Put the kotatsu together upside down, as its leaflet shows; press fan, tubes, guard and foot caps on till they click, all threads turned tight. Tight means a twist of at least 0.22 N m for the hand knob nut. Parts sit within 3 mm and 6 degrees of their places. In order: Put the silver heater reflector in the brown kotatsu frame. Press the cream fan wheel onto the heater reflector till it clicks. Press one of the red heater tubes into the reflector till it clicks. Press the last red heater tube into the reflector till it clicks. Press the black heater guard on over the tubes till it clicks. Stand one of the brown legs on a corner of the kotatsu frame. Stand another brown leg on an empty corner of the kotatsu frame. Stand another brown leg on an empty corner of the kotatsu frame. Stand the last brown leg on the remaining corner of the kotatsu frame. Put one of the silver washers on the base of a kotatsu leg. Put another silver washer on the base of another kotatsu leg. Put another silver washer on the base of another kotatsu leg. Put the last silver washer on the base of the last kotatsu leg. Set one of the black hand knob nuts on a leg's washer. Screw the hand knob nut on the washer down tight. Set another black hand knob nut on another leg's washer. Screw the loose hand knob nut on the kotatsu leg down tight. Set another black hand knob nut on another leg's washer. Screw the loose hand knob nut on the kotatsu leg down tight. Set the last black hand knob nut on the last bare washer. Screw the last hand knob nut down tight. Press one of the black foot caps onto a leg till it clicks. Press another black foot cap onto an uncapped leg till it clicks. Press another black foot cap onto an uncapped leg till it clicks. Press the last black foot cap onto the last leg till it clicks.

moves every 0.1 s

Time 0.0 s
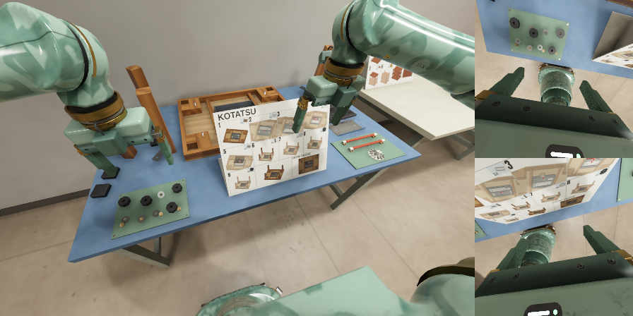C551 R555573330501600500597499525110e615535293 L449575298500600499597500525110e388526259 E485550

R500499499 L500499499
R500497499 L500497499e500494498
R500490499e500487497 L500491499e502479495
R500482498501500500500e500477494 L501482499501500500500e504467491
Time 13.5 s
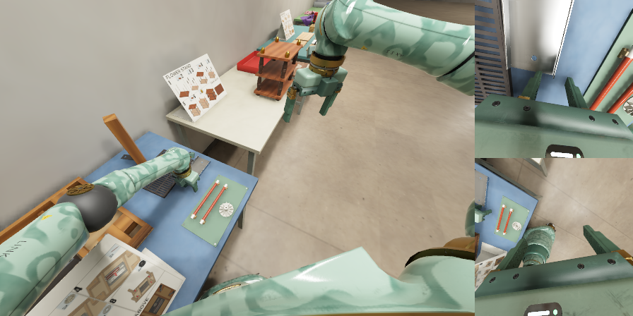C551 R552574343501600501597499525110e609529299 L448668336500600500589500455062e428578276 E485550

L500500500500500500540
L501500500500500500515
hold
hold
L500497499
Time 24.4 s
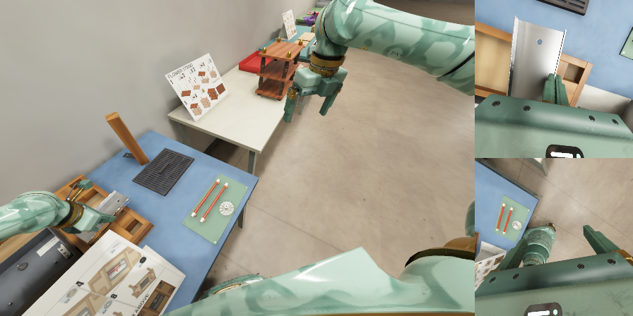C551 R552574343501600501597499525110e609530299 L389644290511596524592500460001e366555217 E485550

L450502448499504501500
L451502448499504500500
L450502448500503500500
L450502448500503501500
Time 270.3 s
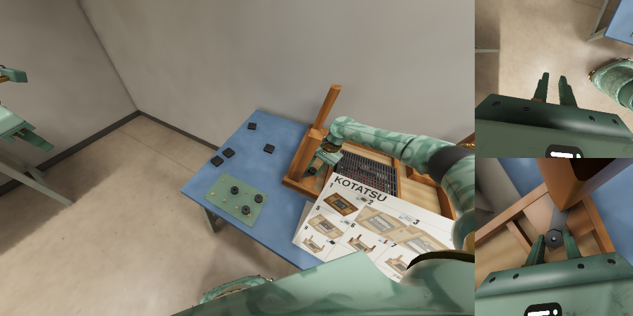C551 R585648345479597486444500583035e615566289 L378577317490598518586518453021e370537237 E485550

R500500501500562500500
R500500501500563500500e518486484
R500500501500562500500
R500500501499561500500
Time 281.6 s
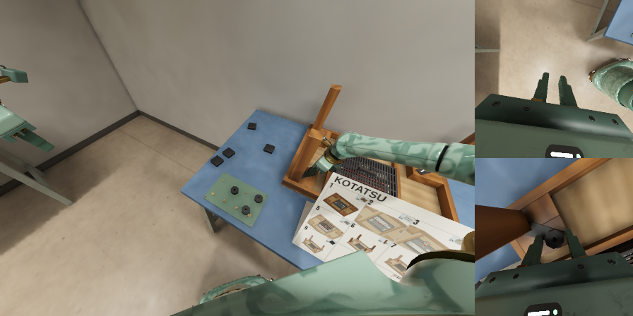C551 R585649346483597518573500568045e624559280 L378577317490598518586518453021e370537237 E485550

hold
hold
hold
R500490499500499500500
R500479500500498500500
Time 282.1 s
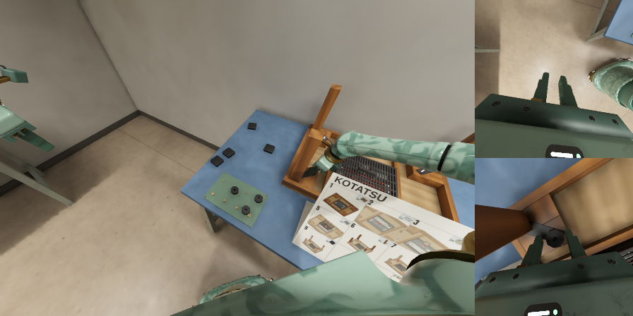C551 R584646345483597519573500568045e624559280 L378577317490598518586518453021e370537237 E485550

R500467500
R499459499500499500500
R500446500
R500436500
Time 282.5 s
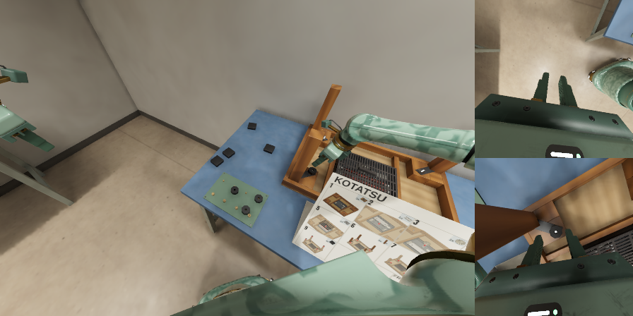C551 R585627346483597519572499569045e628552276 L378577317490598518586518453021e370537237 E485550

R500430499
R499431500499499500500
R499440505499495500500
R500456512500490501500
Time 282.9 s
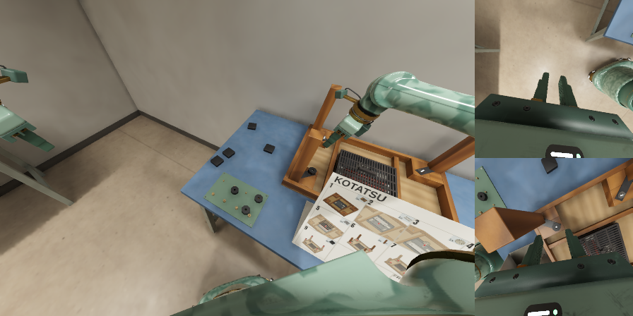C551 R585601347482597518569499572045e630545274 L378577317490598518586518453021e370537237 E485550

R500487523500483501500
R500517532500477500500e481511530
R500542538500474500500
R500553539500473500500
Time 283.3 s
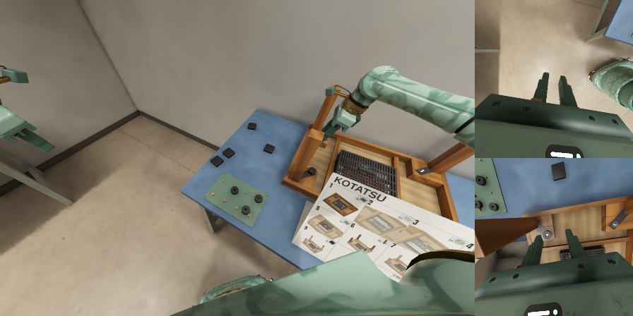C551 R585610360477597511543500590045e623549284 L378577317490598518586518453021e370537237 E485550

R496557538501472500500
R489553535501473500500
R472539525501478499500
R455521514501485499500
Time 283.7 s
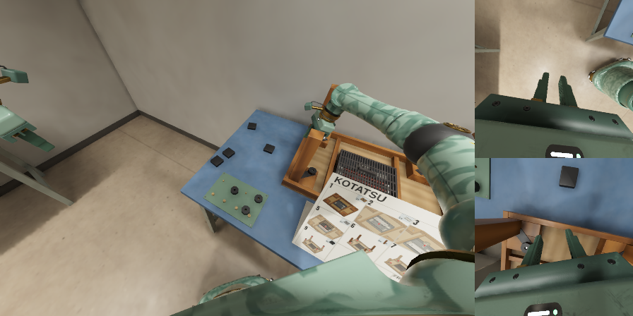C551 R577628372474597501509501600045e604561300 L378577317490598518586518453021e370537237 E485550

R443501503502493499500
R437487494e490496508
R432481488501498500500e491493508
R431481484500494500500e484494511
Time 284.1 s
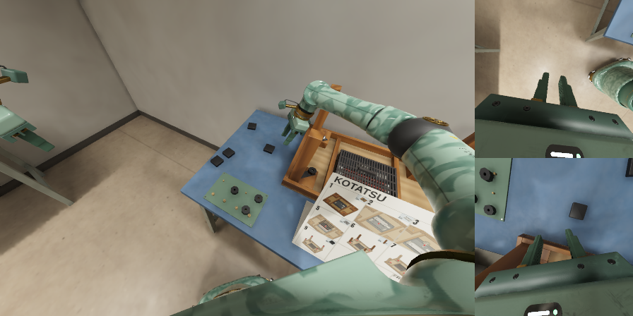C551 R550623370474597501504499600045e597561305 L378577317490598518586518453021e370537237 E485550

R433486478500482500500e478498512
R440491472500469500500
R452499467499458500500
R463503466499452501500
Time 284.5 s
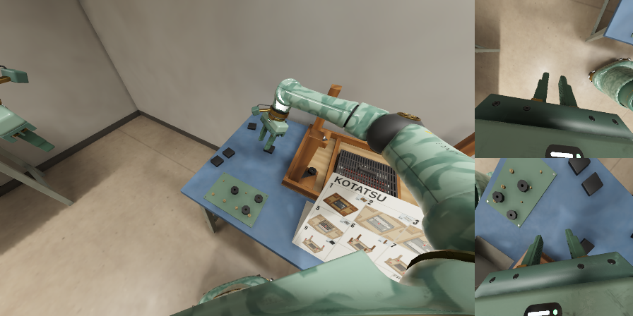C551 R528621359477597489458500591045e588561309 L378577317490598518586518453021e370537237 E485550

R470507466499449501500
R472508466500448501500
R473508467500449500500
R474507468500449500500
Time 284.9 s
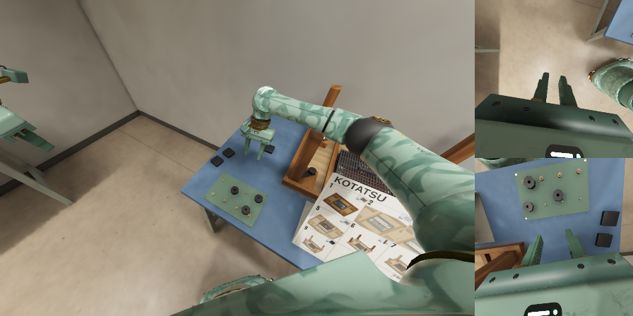C551 R516624345490597476407500538045e578565311 L378577317490598518586518453021e370537237 E485550

R474507468500448500500
R474508470500449500503
R474509471500450500500
R476513472500452500500
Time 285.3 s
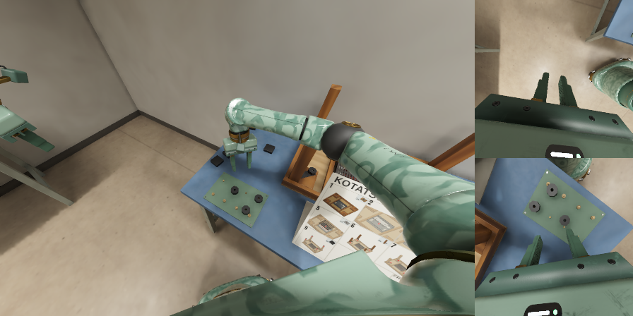C551 R505628333509597476406500465048e565569312 L378577317490598518586518453021e370537237 E485550

R480522477500460500500
R486532484500473500500
R492540491500485500500
R497542496
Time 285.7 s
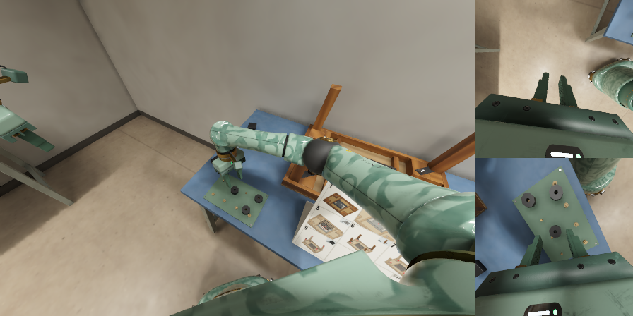C551 R499642327518596480424500435048e555577308 L378577317490598518586518453021e370537237 E485550

R500533499
R501522500
R501510501
hold
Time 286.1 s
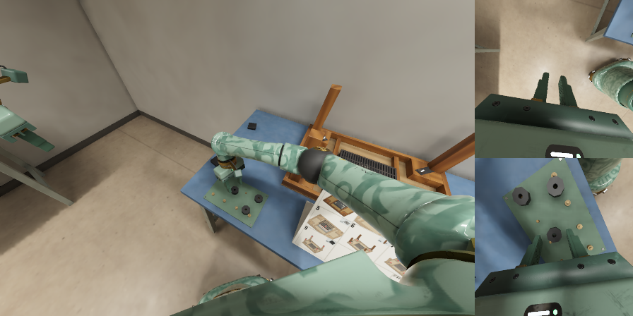C551 R499650327517596480424500435048e553582305 L378577317490598518586518453021e370537237 E485550

hold
hold
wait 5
R500507500
R500515501
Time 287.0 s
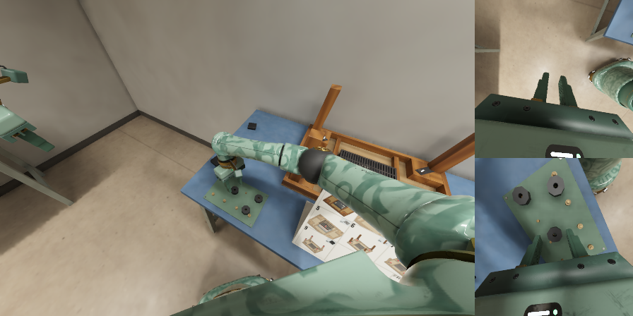C551 R499650327517597480424500435048e553583304 L378577317490598518586518453021e370537237 E485550

R500519501
R500518500500501501500
R500515499
R500510500
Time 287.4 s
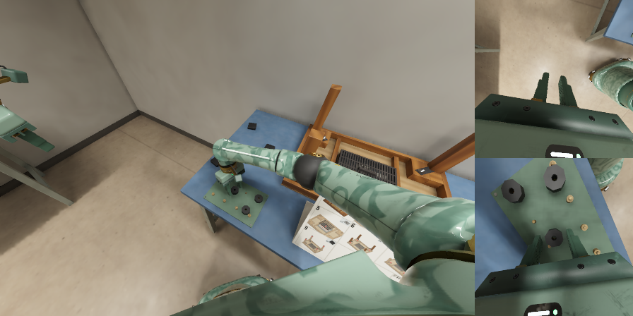C551 R499658327516596480423499436048e550586302 L378577317490598518586518453021e370537237 E485550

R500505500
hold
hold
hold
R500500500500500500460
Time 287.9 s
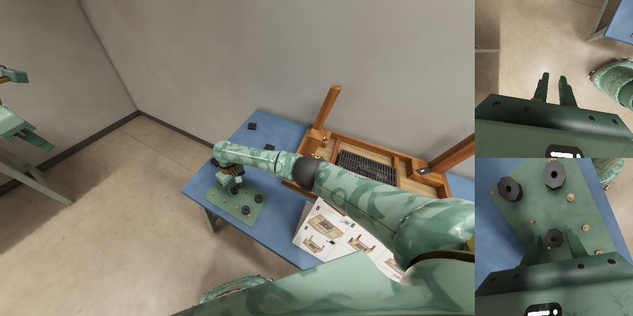C551 R499660328516597480423499436048e549586302 L378577317490598518586518453021e370537237 E485550

R500500500500500500460
R500499500500500500461
hold
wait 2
R500494499
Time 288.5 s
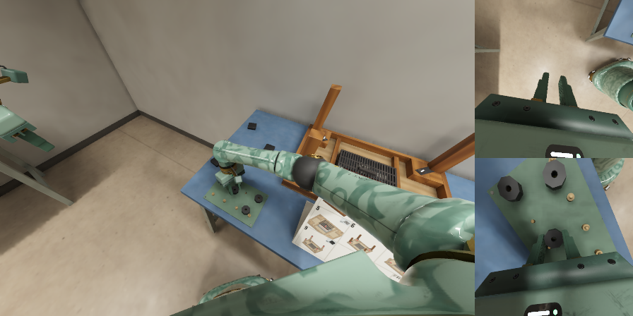C551 R499660328516597480423499436033e549586302 L378577317490598518586518453021e370537237 E485550

R500486499
R500476500e508488510
R501466500
R501453500
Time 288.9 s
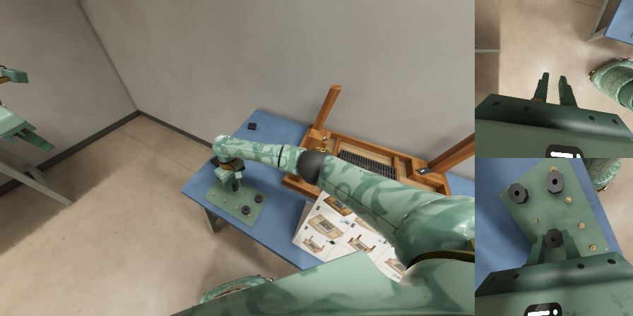C551 R499651328516597480423500436033e553582305 L378577317490598518586518453021e370537237 E485550

R502442501499501499500
R509436504499508499500
R518436508499518499500
R531447513499531500500
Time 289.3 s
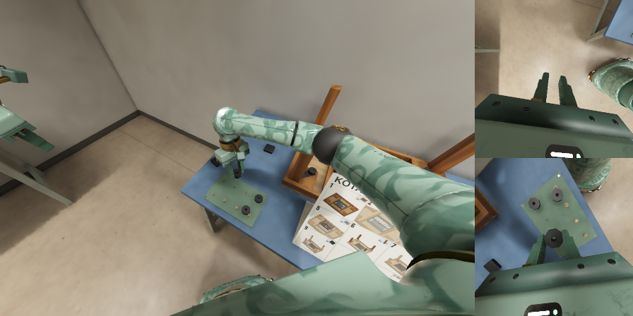C551 R503627329514597479416500446033e562569312 L378577317490598518586518453021e371537237 E485550

R541457518499541500500
R547465522499547500500
R547470523498548500500
R546473522499546500500
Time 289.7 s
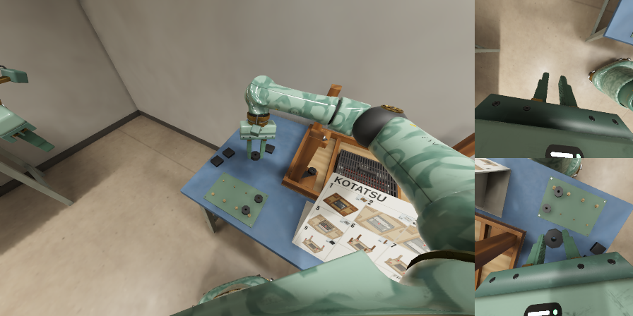C551 R518613336500597475400499496033e582558312 L378577317490598518586518453021e370537237 E485550

R543476521499543499500
R532482516499532499500
R520488510500521500500
R510494505500510500500
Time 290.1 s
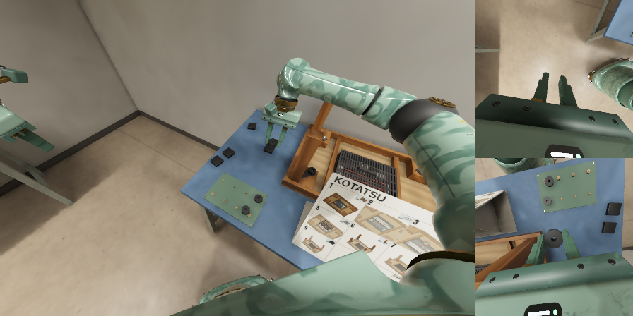C551 R534604344486596477414500551033e595552308 L378577317490598518586518453021e370537237 E485550

hold
hold
hold
hold
hold
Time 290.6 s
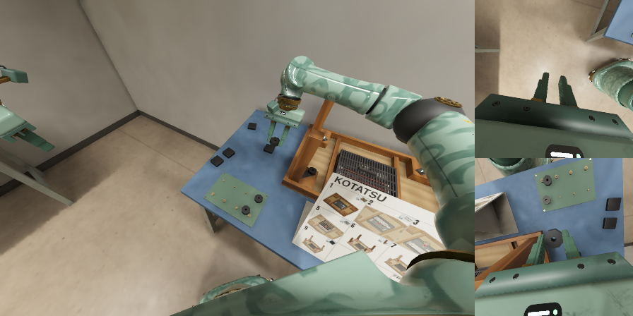C551 R535603345486596477415500553033e596552307 L378577317490598518586518453021e370537237 E485550

B501494510
B504485527
B506475545
B508468557
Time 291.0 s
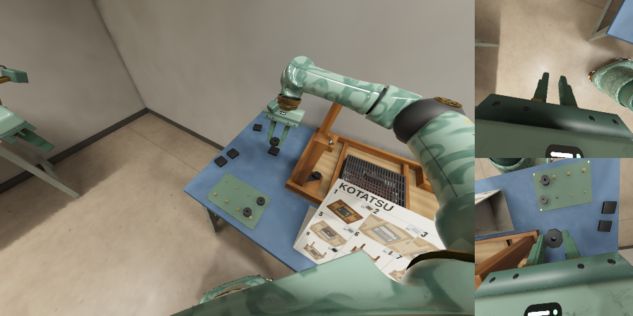C551 R535603345486596478415500553033e596552308 L378577317490598518586518453021e371537237 E485550

B509464562
B509465560
B508470552
B506479538
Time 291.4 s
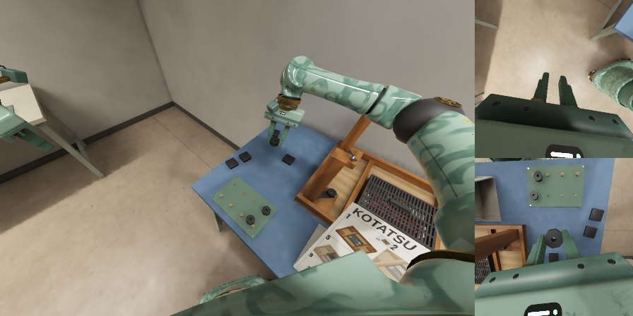C551 R535604345486596477415500553033e595552307 L378577317490598518586518453021e370537237 E485550

B503489519
hold
hold
hold
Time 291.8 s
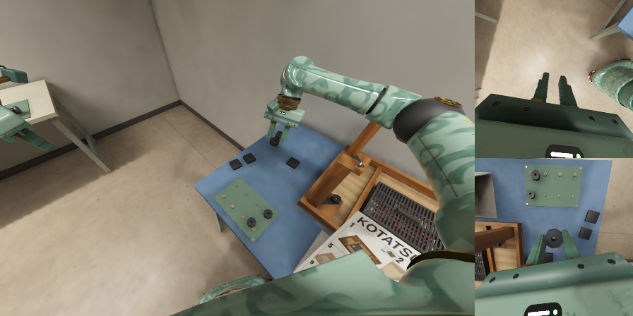C551 R535603345486596477415500553033e596552308 L378577317490598518586518453021e370537237 E485550

hold
hold
hold
hold
hold
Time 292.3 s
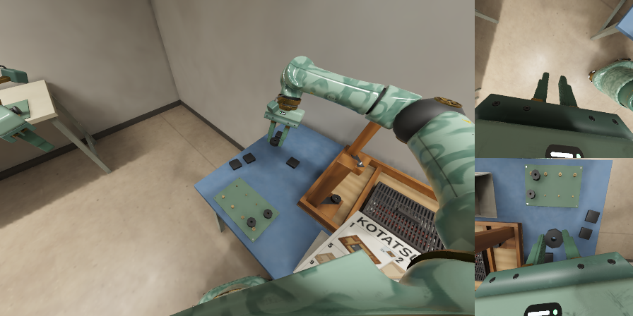C551 R535603345486596477415500553033e596552308 L378577317490598518586518453021e370537237 E485550

R500498499e501502501 L500498499e499503501
Re502504502 Le499505501
Re503506503 Le498508502
Re503507504 Le498509503
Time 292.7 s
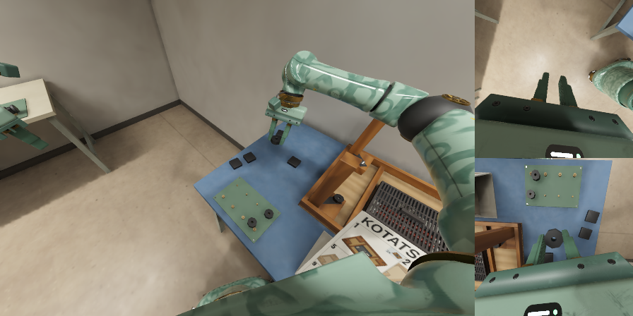C551 R536599343486596478415500553033e597549307 L379573315490598518586518453021e370535236 E485550

Re503509505 Le498511503
Re503510505 Le498512504
Re503510505 Le498512504
Re503510505 Le498512504
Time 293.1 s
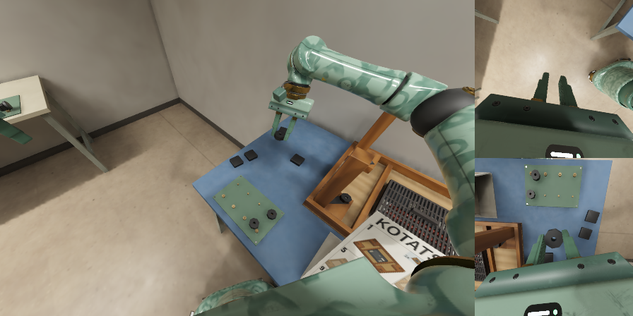C551 R537591340486596478415500553033e599545305 L380564312490598519586518453021e370531234 E485550

Re503510506 Le498512505
Re502510506 Le498512505
Re502509505 L500500499e499510504
R500500500e501507504 Le499508504
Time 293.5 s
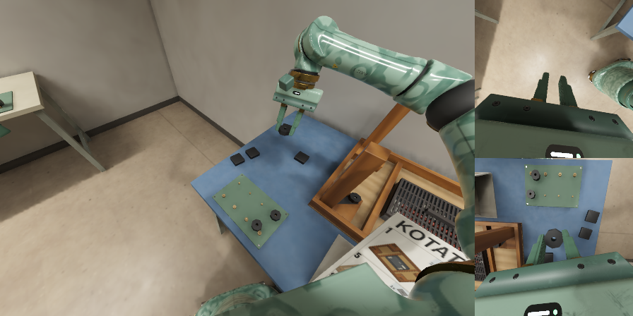C551 R538582336486596478415500553033e602540303 L381556308490598518586518453021e371527231 E485550

Re501505503 L500500499e499506503
L501501500e500505504
hold
hold
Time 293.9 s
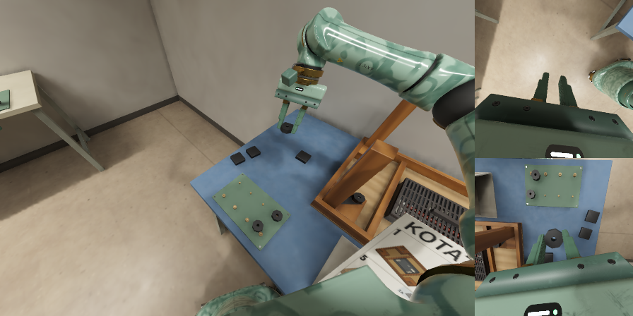C551 R538580335486596477415500553033e602539303 L381553306490598518586518453021e371527231 E485550

hold
L500500499
hold
R501500499
R508499500500503500500
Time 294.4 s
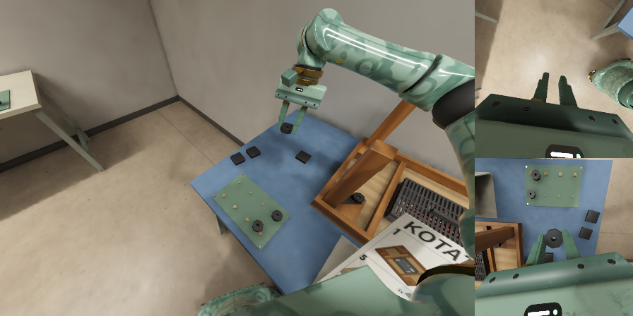C551 R538580335486596477415500553033e602539303 L381553306490598518586518453021e371527231 E485550

R518499501500507500500
R536499503500514500500
R553498504500520500500
R565497505500525500500
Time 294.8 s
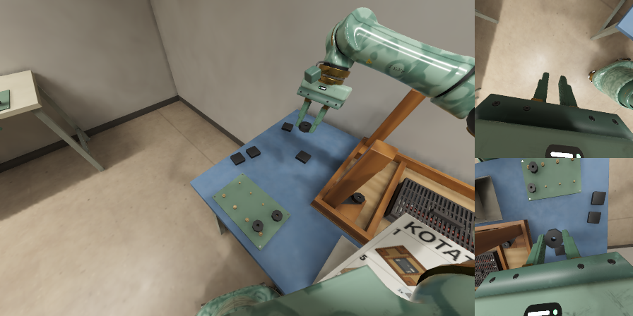C551 R555579336481596481430500571033e612539295 L381553306490598518586518453021e371527231 E485550

R569497506500527500500
R570497507500527500500
R570497507499527499500
R571497507499527499500
